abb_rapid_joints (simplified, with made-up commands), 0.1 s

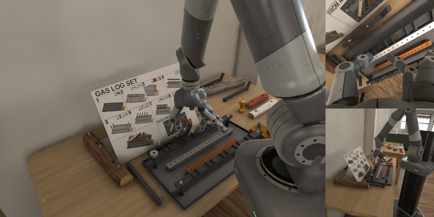R joints 11 22 -55 134 21 44 81, 245 -318 120, 2 2 -100, -100 5 -1, 37, tips 0 -31 176, 30 123 158, 0 29 178, -30 125 157. Torso joints 756. Base. Camera 347 351 644, -1 -84 -54, -100 5 -6
MoveAbsJ [10.8,22.2,-54.9,134.3,21.1,44.3,80.7], v10, fine, tool0;
g_MoveTo 37.0;
Set_thumb [0.0,-31.1,175.8];
Set_index [30.3,123.3,158.4];
Set_middle [0.0,29.3,178.3];
Set_ring [-30.3,124.8,157.0];
Set_torso [755.9];
Set_base [0.0,0.0,0.0];

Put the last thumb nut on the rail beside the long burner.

MoveAbsJ [21.3,24.2,-54.4,132.4,21.4,46.4,72.1], v500, fine, tool0;
g_MoveTo 37.3;
Set_thumb [0.0,-30.6,175.7];
Set_index [30.3,124.6,157.4];
Set_middle [0.0,29.4,178.2];
Set_ring [-30.3,124.8,157.1];
Set_base [-0.1,0.0,0.0];
